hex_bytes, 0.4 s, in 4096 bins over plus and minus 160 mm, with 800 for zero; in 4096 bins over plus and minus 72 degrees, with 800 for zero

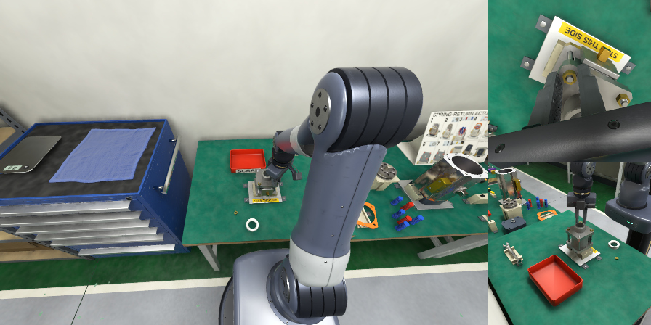R 133 611 413, 0 100 1, -68 1 -73, 20. Base. Head -3 50. Camera 753, 0 77 64, 100 0 0

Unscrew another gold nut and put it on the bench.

8008087F77FF801808E9D800800800800800
